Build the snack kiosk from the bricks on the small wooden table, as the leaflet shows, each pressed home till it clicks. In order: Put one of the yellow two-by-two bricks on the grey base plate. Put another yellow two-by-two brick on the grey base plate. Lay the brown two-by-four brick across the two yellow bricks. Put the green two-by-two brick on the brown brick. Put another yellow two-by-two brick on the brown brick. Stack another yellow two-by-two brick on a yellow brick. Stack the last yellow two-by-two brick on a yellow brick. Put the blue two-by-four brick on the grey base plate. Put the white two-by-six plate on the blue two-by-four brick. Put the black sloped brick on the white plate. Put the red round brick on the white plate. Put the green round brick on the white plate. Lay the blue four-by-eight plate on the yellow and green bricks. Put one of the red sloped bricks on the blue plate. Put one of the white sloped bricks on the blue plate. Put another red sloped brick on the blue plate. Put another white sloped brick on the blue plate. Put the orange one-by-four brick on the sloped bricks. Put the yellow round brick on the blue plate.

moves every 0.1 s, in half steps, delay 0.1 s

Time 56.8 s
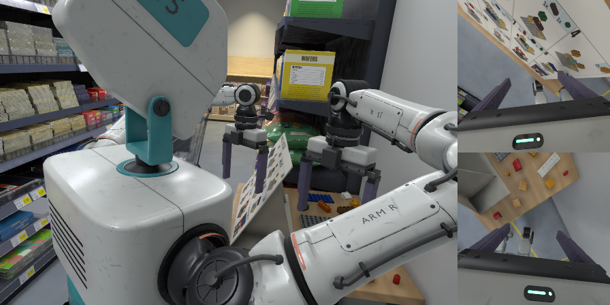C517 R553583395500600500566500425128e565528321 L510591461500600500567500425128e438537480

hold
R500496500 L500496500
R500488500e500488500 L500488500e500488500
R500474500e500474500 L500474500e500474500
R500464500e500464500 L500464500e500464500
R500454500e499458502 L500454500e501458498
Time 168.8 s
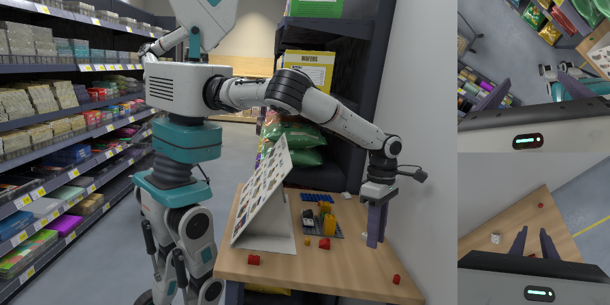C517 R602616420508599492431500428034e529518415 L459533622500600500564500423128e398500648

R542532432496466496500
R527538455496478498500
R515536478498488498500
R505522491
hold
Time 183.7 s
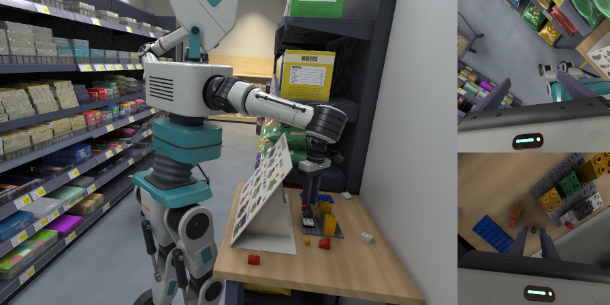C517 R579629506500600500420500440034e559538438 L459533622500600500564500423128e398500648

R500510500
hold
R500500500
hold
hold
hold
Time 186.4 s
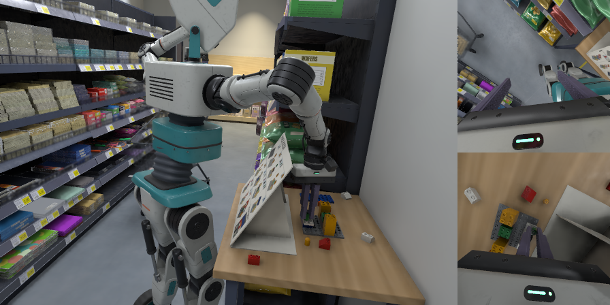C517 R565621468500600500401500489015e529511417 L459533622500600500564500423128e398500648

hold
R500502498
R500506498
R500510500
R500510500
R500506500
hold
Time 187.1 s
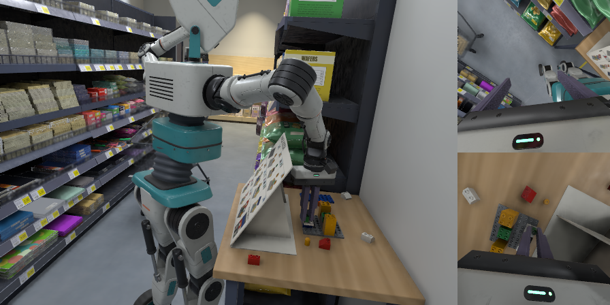C517 R565622468500600500401500489015e530512417 L459533622500600500564500423128e398500648

hold
R500506500
R500510500
R500510500
R500508500
hold
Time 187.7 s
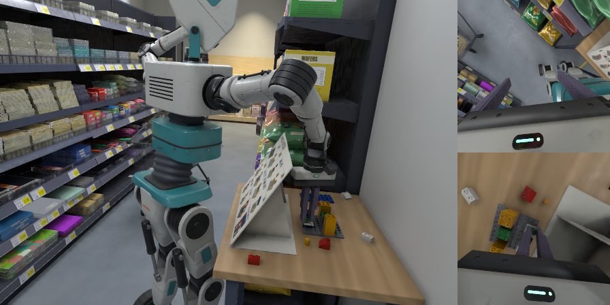C517 R565623468500600500401500489015e530512417 L459533622500600500564500423128e398500648

hold
R500504500
R500500500500500500510
R500500500500500500509
hold
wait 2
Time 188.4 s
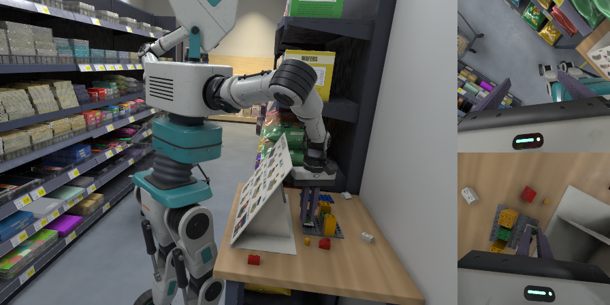C517 R565623468500600500401500489024e530512417 L459533622500600500564500423128e398500648

hold
R500494500
R500472500e483498494
R500450502
R502442504500498500500
R505446511500492502500
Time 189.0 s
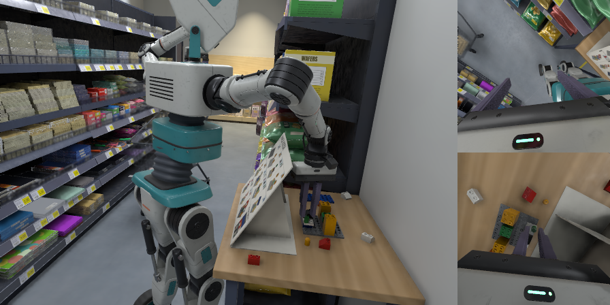C517 R565615468500600500401500488024e525510416 L459533622500600500564500423128e398500648

R516464534500478502500
R526484557500464500540
R534498574500454500540
R537504581500450500540
R537508583500450500540
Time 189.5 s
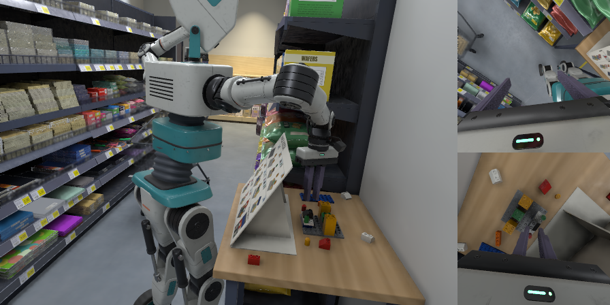C517 R572609482500600500409500459042e539518421 L459533622500600500564500423128e398500648

R537510583500448500529
R539510583500448498500
R539512583500448498500
R537514583500448500500
R537516583500450500500
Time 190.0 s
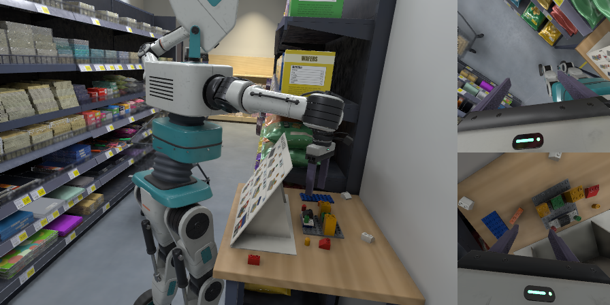C517 R582612505500600500439499421082e559534437 L459533622500600500564500423128e398500648

R537518583500450498500e548538572
R537522581502450498500
R535528577502452498500
R529536566500458498500
R521538545500472498500
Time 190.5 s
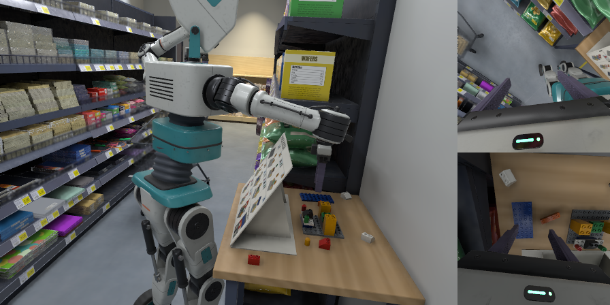C517 R592618526499600500482500402082e569544457 L459533622500600500564500423128e398500648

R511536523502486500500
R503522506
R500508500500500498500
hold
hold
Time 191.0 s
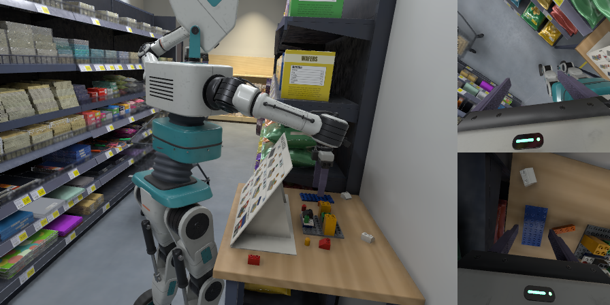C517 R594624531500600500492500400082e570546460 L459533622500600500564500423128e398500648

R498518500
R498536500
R498540500
R500530500500500500460
R500518500500500500460
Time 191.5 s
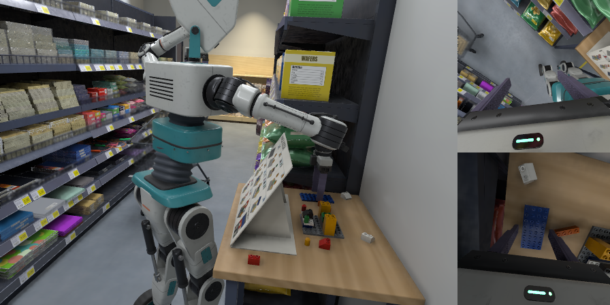C517 R593631531500600500491500400082e570549461 L459533622500600500564500423128e398500648

R500508502502500500460
hold
R500502500
R502502502500500500460
R502502500500500500490
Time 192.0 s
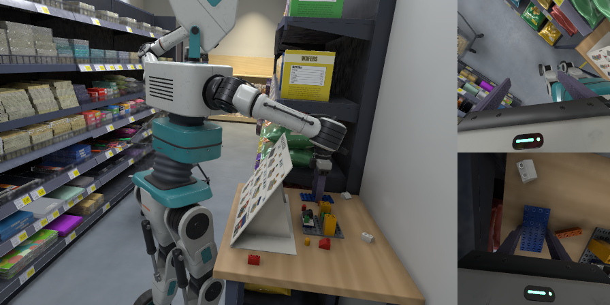C517 R593632531500600500491500400063e570549462 L459533622500600500564500423128e398500648

R500504500502500500490
R500504500502500500490
R500504500500500500500
hold
hold
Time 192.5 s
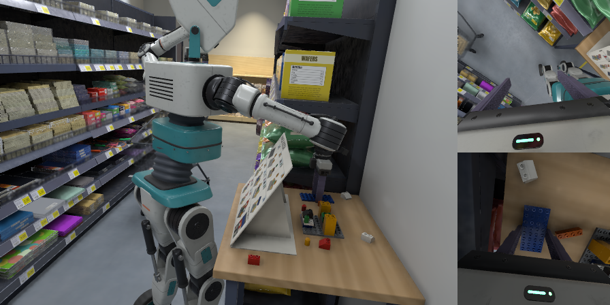C517 R594632531500600500491500400063e570549462 L459533622500600500564500423128e398500648

hold
hold
R500480498
R500458496500502500500
R497448488500512500500
R495452473500522500500
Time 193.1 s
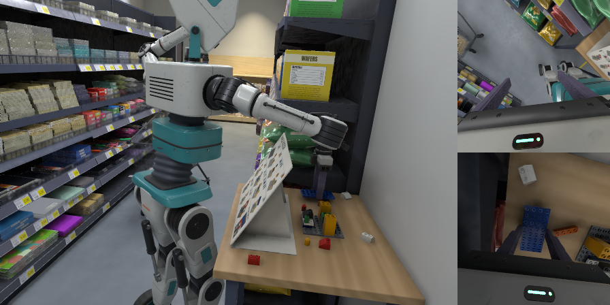C517 R593625530500600500488500401063e570546459 L459533622500600500564500423128e398500648

R493450457500536500500
R490446445500548502500
R491448437500554502500
R490454432500554500500
R488460432500556500500
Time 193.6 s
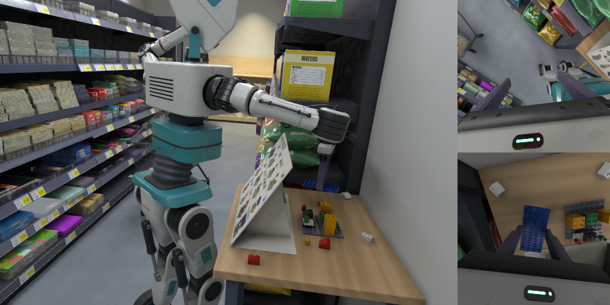C517 R591611515501600500446501416063e564538444 L459533622500600500564500423128e398500648

R490464430500558502500
R490470430500558502500
R488474430500560502500
R488482428498560502500
R488488426498560500500
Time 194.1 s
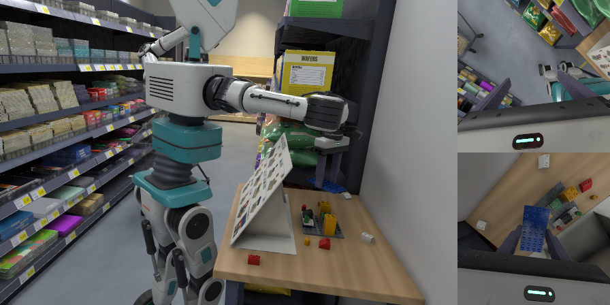C517 R588604495500600500409500458063e552527430 L459533622500600500564500423128e398500648

R488498428500562500500
R488506428500560500500
R492524435500554502500e459478473
R492540447500544502500
R496546467500528500500
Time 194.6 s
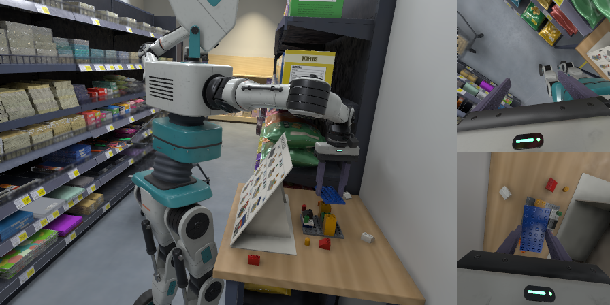C517 R585609476499600500401499512063e540520421 L459533622500600500564500423128e398500648

R498540486498512498500
R500524496
R500512500500500500500
hold
R500502500
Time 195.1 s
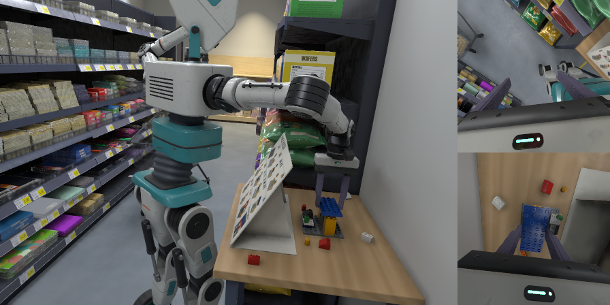C517 R585614475500600500401500515063e540519421 L459533622500600500564500423128e398500648

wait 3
R500502500
R500506500500498500500
R500514500
R500516500
R498512500
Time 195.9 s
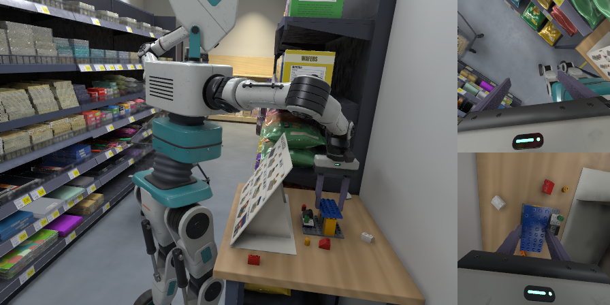C517 R585616475500600500401500514063e541520422 L459533622500600500564500423128e398500648

hold
hold
R498520500
R498528500
R498528500
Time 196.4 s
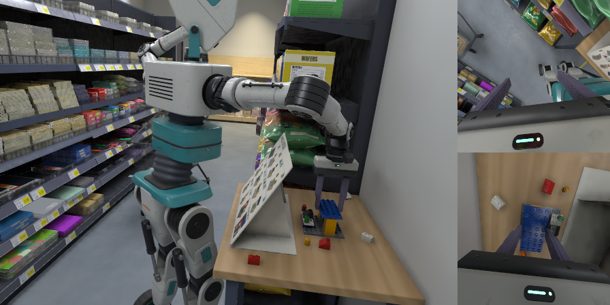C517 R585617475501600500401501514063e541520422 L459533622500600500564500423128e398500648

hold
hold
R498512500
R498502500500500502510
R498500500500500502509
hold
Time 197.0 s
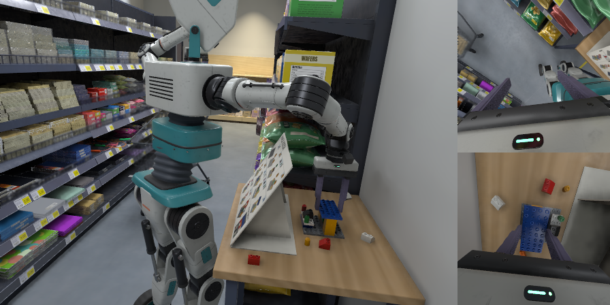C517 R585617475500600500401500514063e541520422 L459533622500600500564500423128e398500648

hold
R500496500
R500476500
R498456498
R489460477502500500500
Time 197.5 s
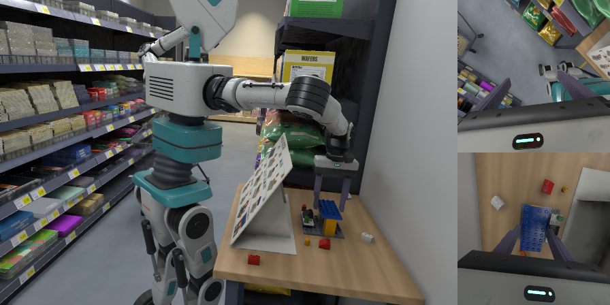C517 R585613475500600500401500514072e539519421 L459533622500600500564500423128e398500648

R478476449502500500478
R465488423
R455492406502500500500e407458471
R450492397504498500500
R450494395
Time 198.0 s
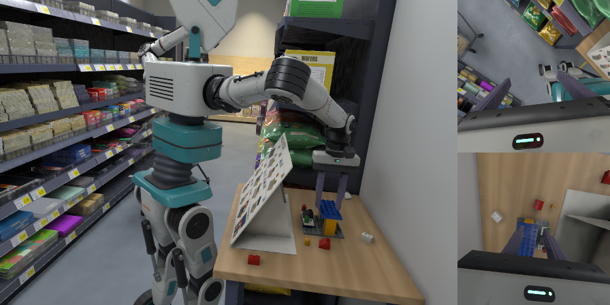C517 R576608457500600502401500514050e518508414 L459533622500600500564500423128e398500648

R450496395502500500500
R448498397502500500500e410482496
R443500399502500500500e412494498
R441504402504500500500
R436508412504502500500
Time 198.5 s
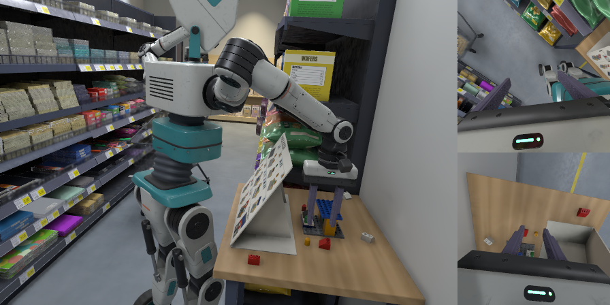C517 R561607428501600505401500513050e494503413 L459533622500600500564500423128e398500648

R434510424502502500500e444482514
R432514444504502500500e493434527
R432520462504502500500e534406538
R431522470502504500500e540422535
R422524499504502500500e535442530
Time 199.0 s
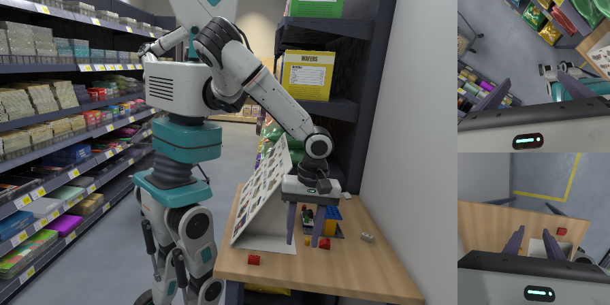C517 R541612411502600509401500516050e492488420 L459533622500600500564500423128e398500648

R412528530504500498500e529454528
R415534555504498498500e524472519
R428536564504496500500e523490507
R452536553504496500500e523506495
R472536531
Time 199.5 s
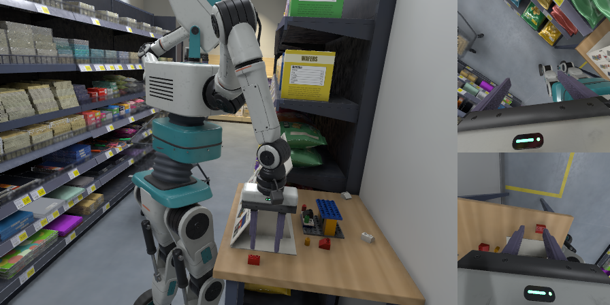C517 R520621424502599513401501514050e498482424 L459533622500600500564500423128e398500648

R488524513
R498508504
hold
hold
R500516500
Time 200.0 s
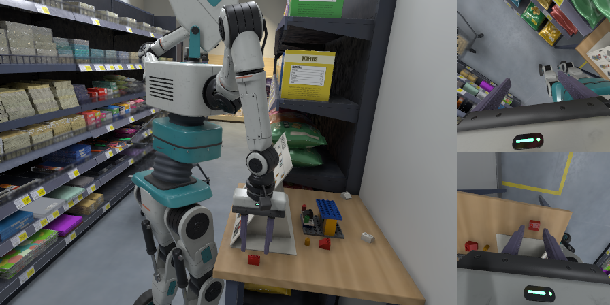C517 R519624425502599513401500514050e500484423 L459533622500600500564500423128e398500648

R498528500
R500528500
R500520500500500500460
R500512500500500500460
R500506500500500500460
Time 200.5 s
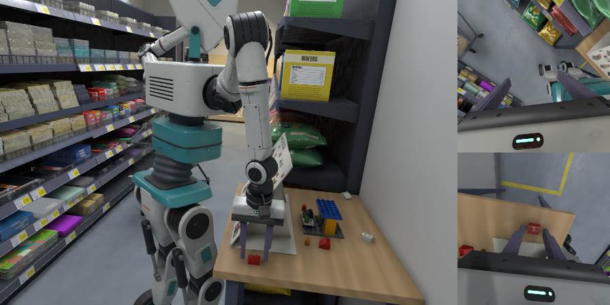C517 R519630425502599514401500514050e503489419 L459533622500600500564500423128e398500648

hold
hold
R500500500500500500468
hold
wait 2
R512486499500488500500
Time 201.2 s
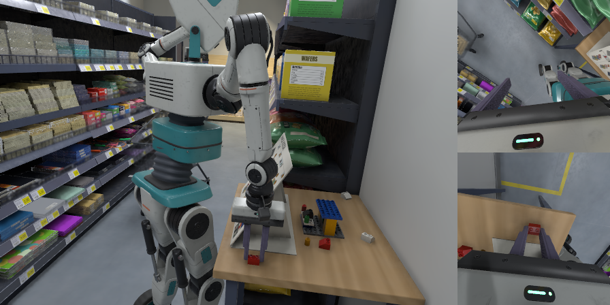C517 R519630425502599514401500513031e504489419 L459533622500600500564500423128e398500648

R528472501500474500500
R542460503500460500500
R554454502500448500500
R560450503500444500500
R564450505502444500500
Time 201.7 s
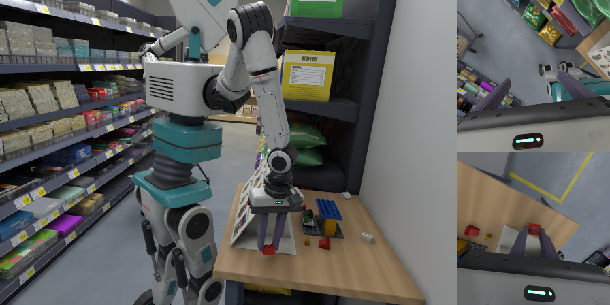C517 R531619426496599513403500474031e505483424 L459533622500600500564500423128e398500648

R569452512502446500500
R574456521500448500500
R583466534500456500500
R587474548500464498500
R583484564500470498500
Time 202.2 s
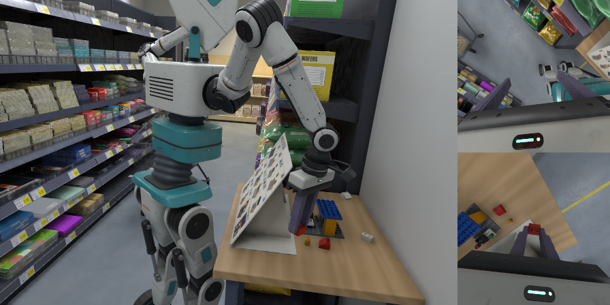C517 R552608433491599510424499435031e512482425 L459533622500600500564500423128e398500648

R578492578502474500500
R568498587502472500500
R558500589500468498500
R550502592500466498500e563524513
R543504596502464498500
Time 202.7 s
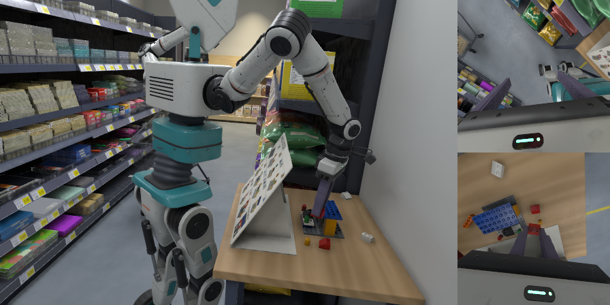C517 R570607457488599507447499415031e530488428 L459533622500600500564500423128e398500648

R539506597502464500500
R537506597502464500500
R535506593500464498500
R532506584500466498500
R525506565502474498500
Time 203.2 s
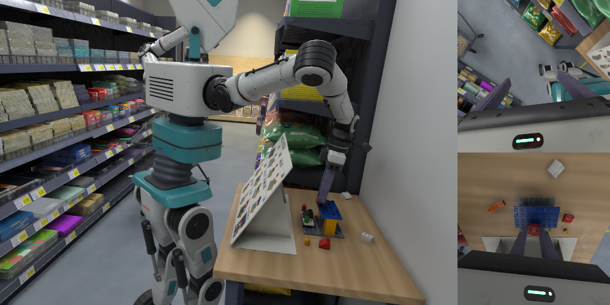C517 R580609482486599502478499402031e547507429 L459533622500600500564500423128e398500648

R517506542502482498500
R510506521
R503506508
hold
R500502500
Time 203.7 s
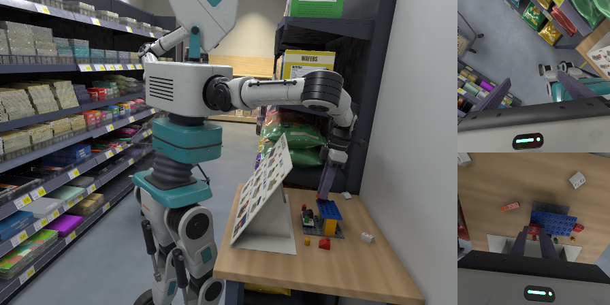C517 R582610488487599502486500401031e551516430 L459533622500600500564500423128e398500648

hold
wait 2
R498502498
R498504498500502500500
R500506498
R500508498
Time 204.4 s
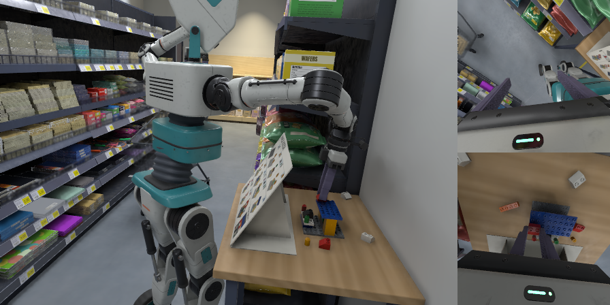C517 R582611488487599502485500401031e551516430 L459533622500600500564500423128e398500648

R500510500
R500510500
R500512500
hold
hold
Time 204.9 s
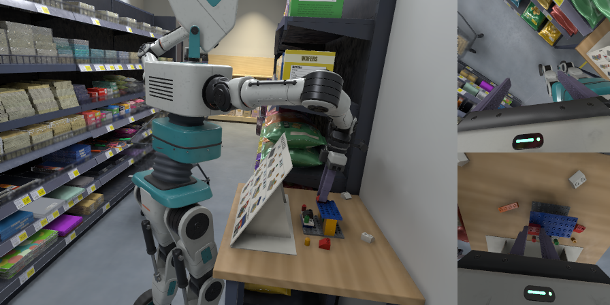C517 R582612488487599502485500401031e551517430 L459533622500600500564500423128e398500648

hold
R500512500
R500516502
hold
hold
R500508500
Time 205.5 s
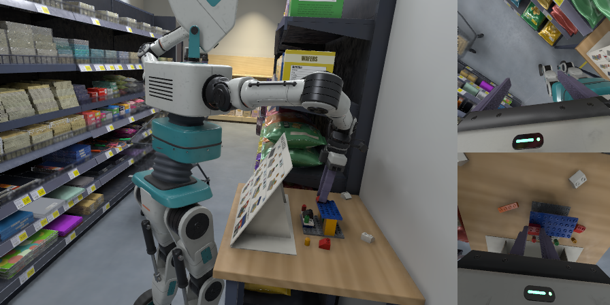C517 R582613488486599502485500401031e551518430 L459533622500600500564500423128e398500648

R500502500500500500510
R500500500500500500509
hold
hold
R500496502500500500510
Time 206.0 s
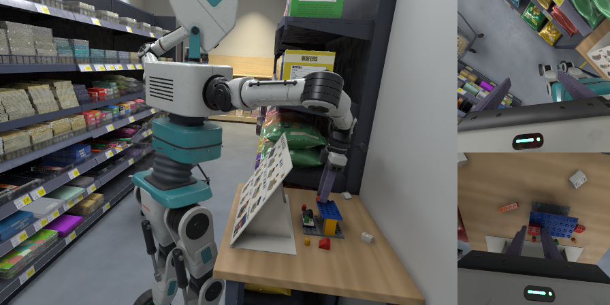C517 R582613488486599502485500401040e551517430 L459533622500600500564500423128e398500648

R500474500
R502454498
R511458491498506498500
R522474480498516496500
R541498462499528494500
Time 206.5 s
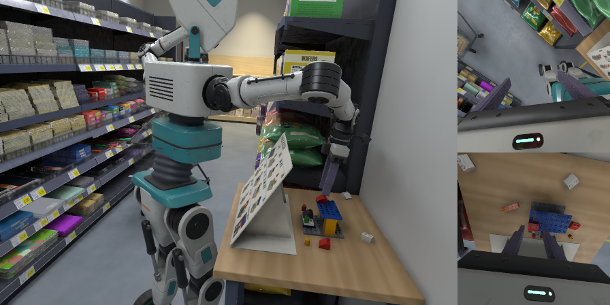C517 R586604485489599503477500403050e549510429 L459533622500600500564500423128e398500648

R557516446497536492500
R564528439495542489500
R568532437495544487500
R568534435493544487500
R566538437493544489500
